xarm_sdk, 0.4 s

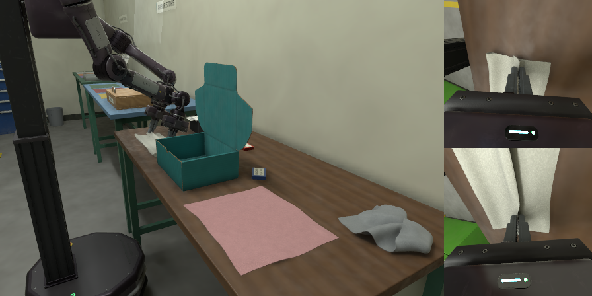R 394 -135 25, -40 -19 -90, 92 -8 -39, 2. L 388 120 26, -40 0 -92, 92 1 -40, 2. Base. Camera -9 -1341 446, 46 83 -33, 87 -49 0
right.set_servo_cartesian([394.2, -134.8, 25.0, -156.3, 11.8, 90.1])
right.set_gripper_position(18)
left.set_servo_cartesian([388.4, 119.8, 25.9, -156.3, 0.0, 90.4])
left.set_gripper_position(19)
base.move(0.0, 0.0, 0.0)

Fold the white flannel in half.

right.set_servo_cartesian([394.8, -135.3, 28.7, -156.2, 11.8, 90.1])
right.set_gripper_position(229)
left.set_servo_cartesian([390.6, 119.6, 30.3, -156.2, 0.0, 89.9])
left.set_gripper_position(229)
base.move(0.1, 0.1, 0.0)
